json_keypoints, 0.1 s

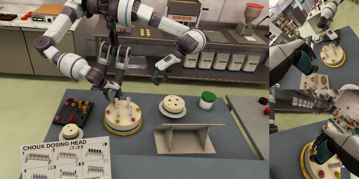R 498 263 134, 0 0 -100, -70 71 0, 29, tips 23 33 153, 30 83 154, 6 82 154. L 491 562 374, 0 0 -100, -71 71 0, 28, tips 21 -34 153, 30 -82 155, 6 -82 155. Base. Camera 1443 704 1021, -76 -23 -61, -35 93 8
{"right": {"points": [498.4, 263.4, 254.3, 515.5, 246.1, 134.3, 481.2, 280.8, 134.3], "thumb": [22.8, 33.4, 153.1], "index": [29.6, 83.1, 154.3], "middle": [5.6, 82.1, 154.1]}, "left": {"points": [491.5, 562.6, 494.5, 474.4, 579.6, 374.5, 508.4, 545.3, 374.5], "thumb": [21.4, -33.7, 152.9], "index": [30.1, -82.3, 155.0], "middle": [5.7, -82.4, 154.6]}, "base": [0.0, 0.0, 0.000]}

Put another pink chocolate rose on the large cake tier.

{"right": {"points": [528.7, 226.3, 264.3, 544.9, 207.6, 144.3, 512.4, 245.3, 144.3], "thumb": [22.2, 33.2, 153.1], "index": [29.6, 82.9, 154.3], "middle": [5.7, 82.6, 154.0]}, "left": {"points": [491.8, 561.7, 494.2, 474.5, 578.7, 374.2, 508.4, 544.6, 374.1], "thumb": [21.0, -33.2, 152.8], "middle": [5.8, -82.6, 154.0]}, "base": [-0.1, 0.0, 0.000]}
